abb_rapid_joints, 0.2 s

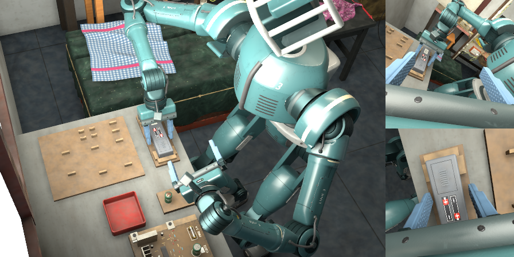R joints 71 60 -84 132 -103 70 -4, 344 -143 34, 8 31 -95, 97 -25 0, 62. L joints 43 30 -21 101 -57 90 -26, 393 78 247, -35 -92 -20, -88 25 40, 110. Torso joints 292. Base. Camera 886 637 1358, -39 -45 -80, -81 58 7
T_ROB_R: MoveAbsJ [70.9,59.8,-84.0,131.8,-103.0,69.6,-4.0], vmax, fine, tool0;
T_ROB_R: g_MoveTo 61.9;
T_ROB_L: MoveAbsJ [42.8,30.2,-20.7,101.4,-56.7,89.5,-26.3], vmax, fine, tool0;
T_ROB_L: g_MoveTo 110.0;
Set_torso [291.7];
Set_base [0.0,0.0,0.0];

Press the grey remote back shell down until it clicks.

T_ROB_R: MoveAbsJ [70.8,59.9,-84.0,132.2,-103.4,69.6,-3.1], vmax, fine, tool0;
T_ROB_R: g_MoveTo 57.9;
Set_base [0.1,0.0,0.0];
